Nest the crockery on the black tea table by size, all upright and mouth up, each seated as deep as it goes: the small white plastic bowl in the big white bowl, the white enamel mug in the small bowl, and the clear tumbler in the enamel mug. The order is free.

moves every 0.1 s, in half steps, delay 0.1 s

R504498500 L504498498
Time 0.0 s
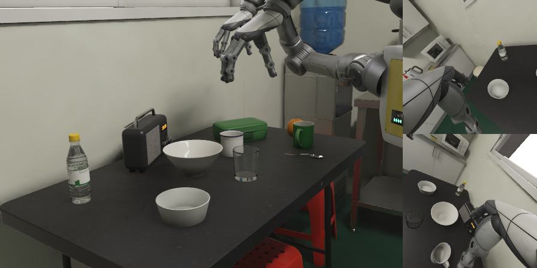C515 R529528626500600500408500461104t509490633i525612635m507613635r489613631e600540674 L527530499500600500592500539104t509510633i525388635m506387635r489387631e598489436

Rt500498500i500503499m500501500
Rt499491496i500512494m500507496r500503499
R502498498t498481491i500520488m500517490r500509495
Rt497476485i500524482m500525482r500518488
Rt498480486i500519483m500523481r500524481
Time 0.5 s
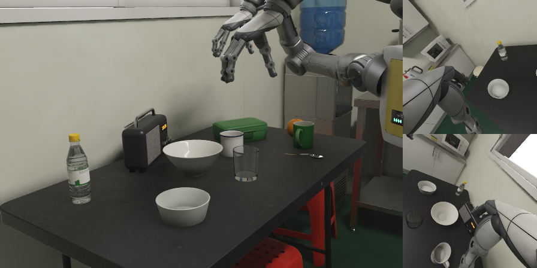C515 R529528626500600500408500461104t507477627i525626628m507624629r489619629e600540674 L527530499500600500592500539104t509510633i525388635m506387635r489387631e598489435

Ri500512487m500514487r500518485
Rt500495495m500506493
Rr500506494
Ri500501499
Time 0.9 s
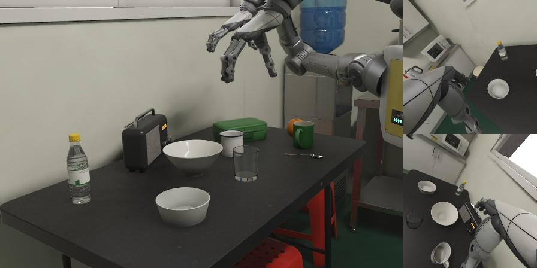C515 R529528626500600500408500461104t506462616i525641613m507642613r488639612e600540674 L527530499500600500592500539104t509510633i525388635m506387635r489387631e598489435

Re490508497
Re477516492
Re469526488 Le498502504
Re465530485 Le498504504
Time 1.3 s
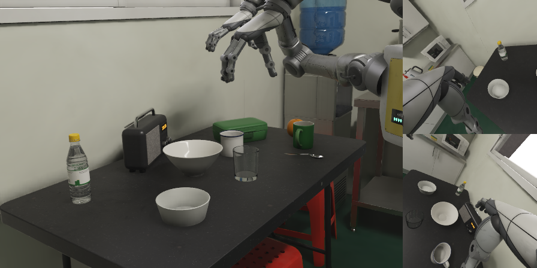C515 R529527626500600500408500461104t506461615i525642612m507643612r488643608e598542673 L527529499500600500592500539104t509510633i525388635m506387635r489387631e598488435

Re458530481 L502496500
Re460532481
Re460526479
R501500492t500503502i500496504m500497504r500497504
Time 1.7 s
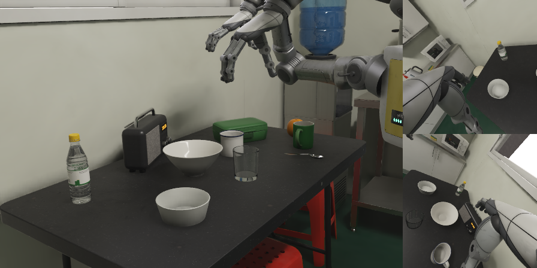C515 R529528626500600500408500461104t506461615i525642612m507643612r488643608e590548670 L527530499500600500592500539104t509510633i525388635m506387635r489387631e598488436

R498506480t500505503i500495505m500495505r500495505
R491520461500498500500t501506504i500494505m500495505r500495505e519488511
R481534437500494500500t500505504i500494505m500495505r500494505e515486509
R476546418500488500500m500495505r500495505e504488504
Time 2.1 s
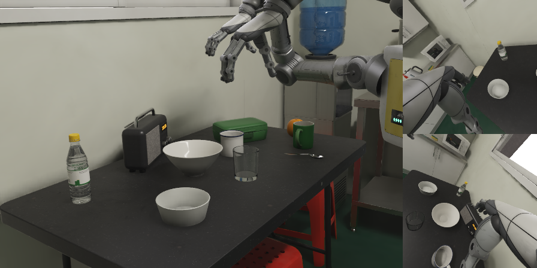C515 R527531621500600500408500461104t506466618i525637617m507638617r489638613e588549669 L527530499500600500592500539104t509510633i525388635m506387635r489387631e598488436

R471554406500482502500t500503502i500499501m500499500e490490495
R469556402498480502500t500500501i500500501m500499501r500499501e485488493
R471556402498478502500i500499501m500499501r500499500e479484490
R471556402498478500500
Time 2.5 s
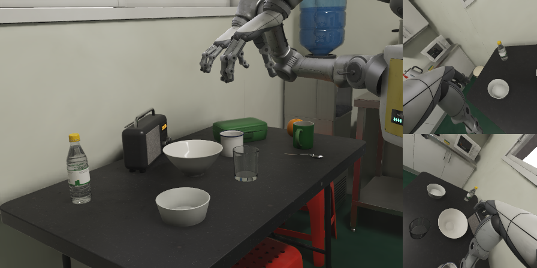C515 R520542602501600501414501449104t506469621i525635620m507635620r489634617e587545668 L526530499500600500592500539104t509510633i525388635m506387635r489387631e598488436

R470554400498478502500t500500499
R470554400496478502500e462470477
R471554402496478502500e454480471
R469556402496478502500
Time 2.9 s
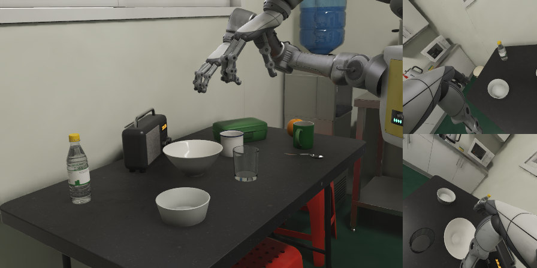C515 R515552584501600502422502438104t506468620i525633621m507634621r489634617e581537665 L527530499500600500592500539104t509510633i525388635m506387635r489387631e598488436

R467556402496478502500
R466556400496478502500
R468556398498478502500
R470554398498478502500
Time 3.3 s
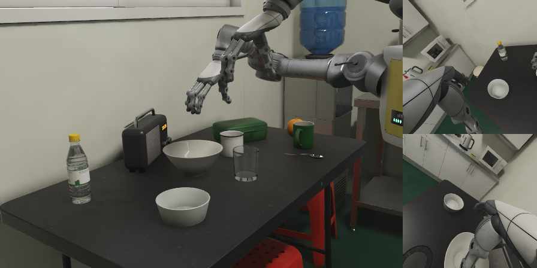C515 R507566562501600501433501425104t506469620i525633621m507634621r489633617e566544655 L526530499500600500592500539104t509510633i525388635m506387635r489387631e598488436

R470554398498478502500
R470556400498478502500
R470556400498478502500
R468556400498478502500
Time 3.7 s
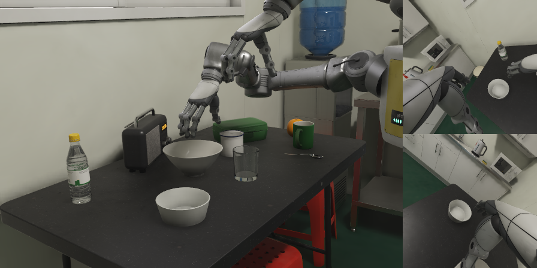C515 R501576544501600500444501417104t506469620i525633621m507634621r489633617e552557638 L527530499500600500592500539104t509510633i525388635m506387635r489387631e598488436

R468556400500478502500
R468556400500478502500
R470556400498478502500
R471554404498482502500
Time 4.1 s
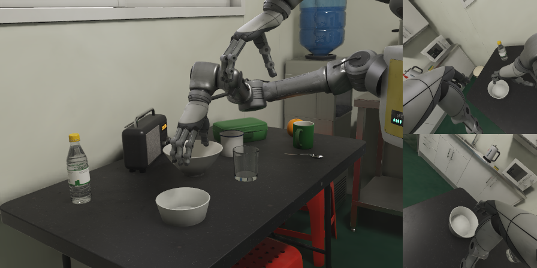C515 R493589522501600501460501408104t506469620i525633621m507634621r489633617e543565620 L527530499500600500592500539104t509510633i525388635m506387635r489387631e598488436

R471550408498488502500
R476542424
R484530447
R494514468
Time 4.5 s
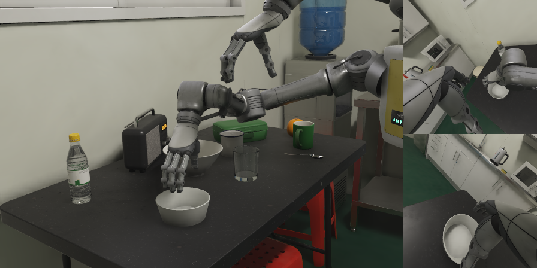C515 R487599505501600500467501406104t506469620i525633621m507634621r489633617e539570602 L526530499500600500592500539104t509510633i525388635m506387635r489387631e598488436

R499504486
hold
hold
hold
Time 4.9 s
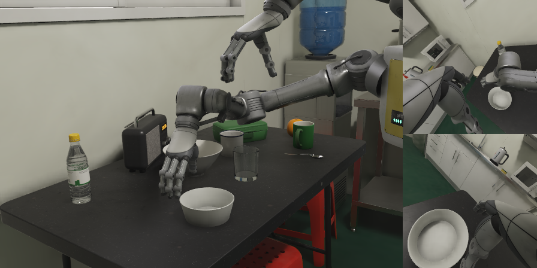C515 R486601502500600500467500406104t506469620i525633621m507634621r489633617e538571598 L527530499500600500592500539104t509510633i525388635m506387635r489387631e598488436

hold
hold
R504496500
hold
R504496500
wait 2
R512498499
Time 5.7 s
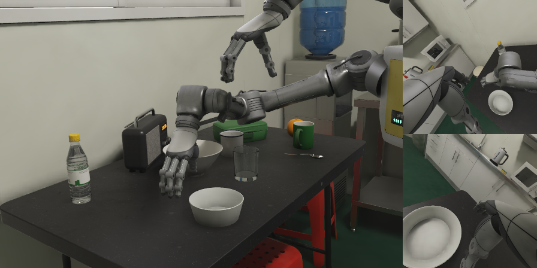C515 R487601502500600500467500406104t506469620i525633621m507634621r489633617e539571598 L527530499500600500592500539104t509510633i525388635m506387635r489387631e598488436

R526498496
R550500494
R570500493
R578502492
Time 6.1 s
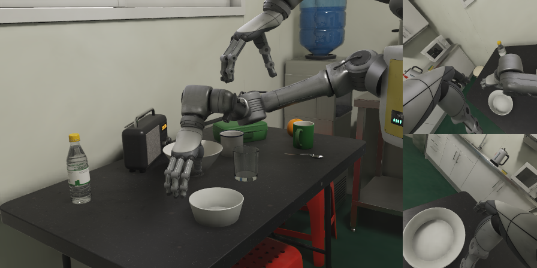C515 R491601502500600500466500406104t506469620i525633621m507634621r489633617e539573600 L527530499500600500592500539104t509510633i525388635m506387635r489387631e598488436

R576502492
R558502494
R538500495
R520498496
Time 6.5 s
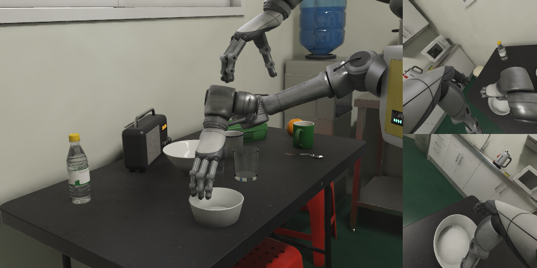C515 R506601500500600500466500406104t506469620i525633621m507634621r489633617e542576604 L527530499500600500592500539104t509510633i525388635m506387635r489387631e598488436

hold
R504498500500498500500
R502498500
hold
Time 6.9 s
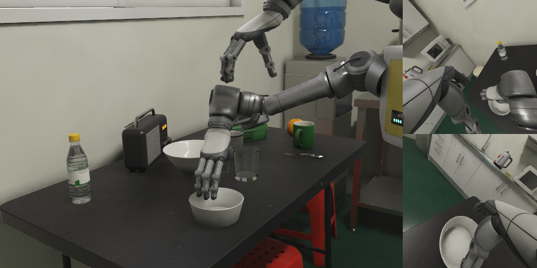C515 R508601500500600500467500406104t506469620i525633621m507634621r489633617e542577604 L527530499500600500592500539104t509510633i525388635m506387635r489387631e598488436

R502500498
R502508498
R502520498
R502534500
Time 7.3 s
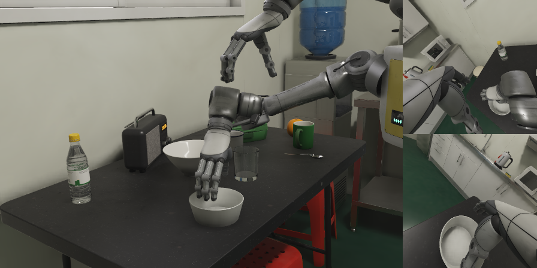C515 R508603500500600500467500406104t506469620i525633621m507634621r489633617e542577604 L527530499500600500592500539104t509510633i525388635m506387635r489387631e598488436

R502544500t500500502i500499501m500498501r500499501
R500538500t500505505i500495504m500495504r500496504
R502524498m500495504
R502510498t500504503i500495504m500495504r500495504
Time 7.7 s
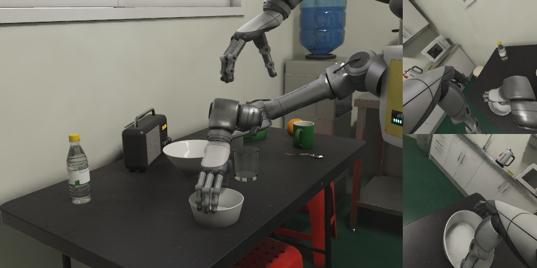C515 R508610500500600500467500406104t506470622i525632622m507632622r489632618e544581604 L527530499500600500592500539104t509510633i525388635m506387635r489387631e598488436

Rt500499501i500495504m500495504r500495504
Rt500497498m500500499r500495504
Rt499503501i500498501m500499500r500495503
Rt499509504i500497500m500499499r500497502
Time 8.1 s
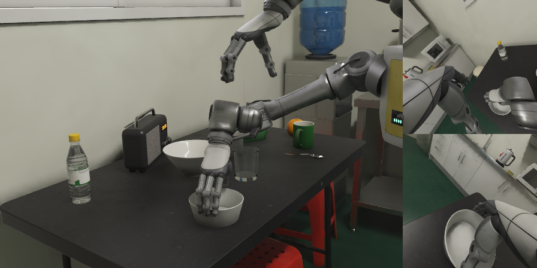C515 R508612500500600500467500406104t506469623i525626627m507628626r489626624e544582604 L527530499500600500592500539104t509510633i525388635m506387635r489387631e598488436

Rt499517508i500496501m500495502
Rt499514506i500495502m500496501r500497501
Rt499514506i499493503m500494502r500495502
Rt499514506m500495502
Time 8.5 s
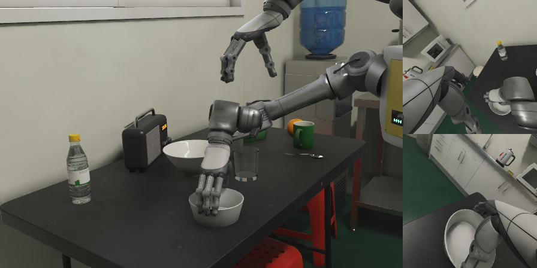C515 R508612500500600500467500406104t507473626i525626626m507627626r488625625e544582604 L527530499500600500592500539104t509510633i525388635m506387635r489387631e598488436

R502498500500500500500t499514506
R502488500t499515506
R502472502t499514506
R501442508t499514505
R499416518500502500500t498510504i500496502r501497501
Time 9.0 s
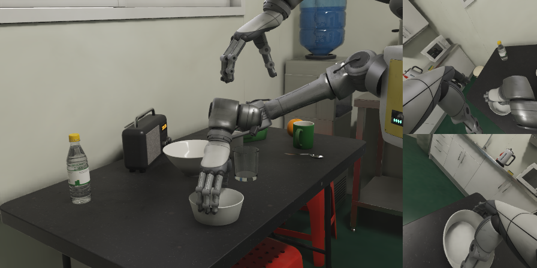C515 R507609500500600500467500406104t507476627i525624627m507625627r488623626e544581604 L527530499500600500592500539104t509510633i525388635m506387635r489387631e598488436

R495406540500504500500t499512502i500488506m500490505
R491408561500506500500t499513501r500499500
R489434565t499488494i501505498m500502500r500499501
R495468537500502500500t498486494i501508498m500504500r500498502
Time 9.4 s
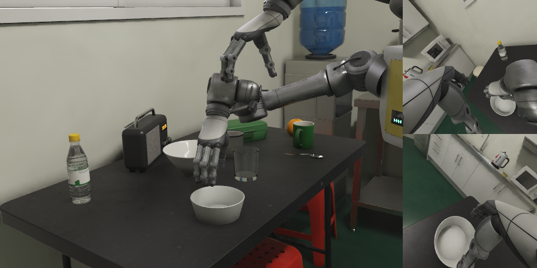C515 R506594506500600500465500406104t509490632i524615632m507617630r489620627e541571610 L527530499500600500592500539104t509510633i525388635m506387635r489387631e598488436

R499492510t499490497i501504500m500501502
Rt500504503i500498502m500498503r500496503
R502498498t500504502i500494503m500496503r500496503
Rt501505503i500495503m500495502r500495502
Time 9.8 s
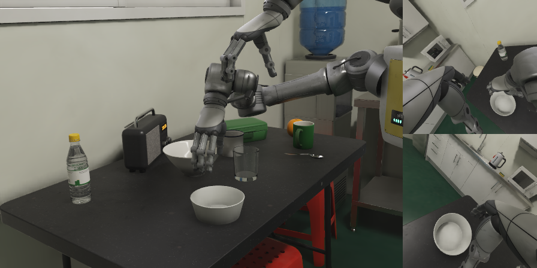C515 R505588513500600500464500407104t508481628i525618632m507618633r489618628e542568613 L527530499500600500592500539104t509510633i525388635m506387635r489387631e598488436

Rt501507503m500494502r500494501
Rt501505503i500495502m500494501r500494501
Rt501506502i500495501m500495500r500495500
Rt501505501m500495500r500494500
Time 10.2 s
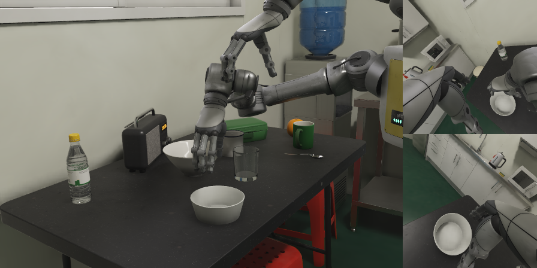C515 R505588513500600500464500407104t508488632i525613635m507612635r489612631e542568614 L527530499500600500592500539104t509510633i525388635m506387635r489387631e598488436

Rt501505501i500495500m500495500
Rt501506500i500495500m500495500r500495500
Rm500495500r500494500
Rt501504500i500496500m500495500
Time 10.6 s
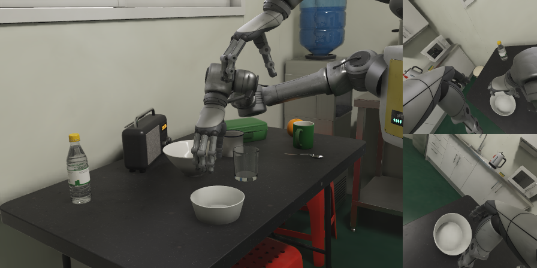C515 R505588513500600500464500407093t510496634i525605636m506605635r489605631e542568613 L527530499500600500592500539104t509510633i525388635m506387635r489387631e598488436

Rt501505500i500496500m500495500r499494500
Rt501505500i500496500m500495500r499494500
Rt501505500i500496500m500495500r500494500
Rt501505500i500496500m500495500r500494500
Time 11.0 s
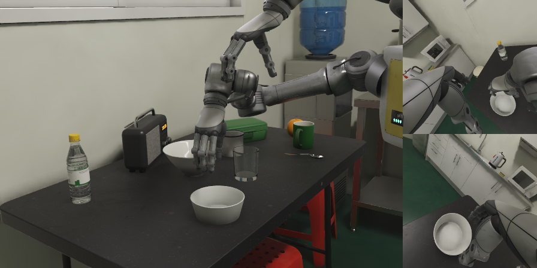C515 R505588513500600500464500407081t511502634i525600636m506599635r488597631e542568613 L527530499500600500592500539104t509510633i525388635m506387635r489387631e598488436

Rt501505500i500496500m500495500r500495500
Rt501505500i500496500m500495500r500495500
Rt501505500i500496500m500495500r500495500
Rt501505500i500496500m500495500r500495500
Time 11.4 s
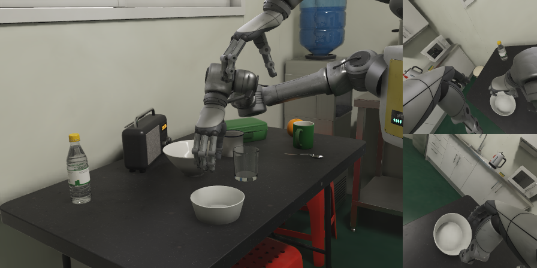C515 R505588513500600500464500407070t512508634i525595636m506593635r489590631e542568613 L527530499500600500592500539104t509510633i525388635m506387635r489387631e598488436

Rt501505500i500495500m500495500r500495500
Rt501505500i500495500m500495500r500495500
Rt501505500i500495500m500495500r500495500
Rt501504500i500495500m500495500r500495500
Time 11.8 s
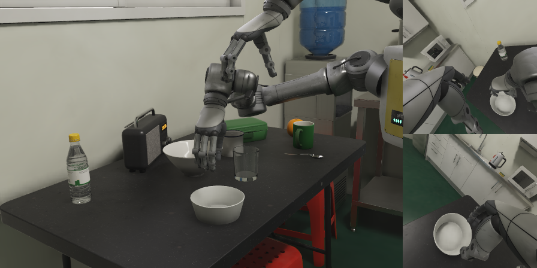C515 R505588513500600500464500407059t513513634i525590636m506587635r489584631e542569613 L527530499500600500592500539104t509510633i525388635m506387635r489387631e598488436

Rt501504500i500495500m500495500r500495500
Rt501504500i500495500m500495500r500495500
Rt501504500i500495500m500495500r500495500
Rt501504500i500495500m500495500r500495500
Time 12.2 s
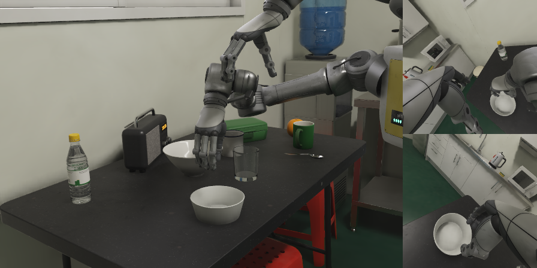C515 R505588513500600500464500407047t513518634i525584636m506580635r489578631e542568613 L527530499500600500592500539104t509510633i525388635m506387635r489387631e598488436

Rt501504501i500494500m500495500r500496500
Ri500494500m500495500r500495500
Rt501504500i500494500m500495500r500496500
Rt501505500i500494500m500495500r500496500
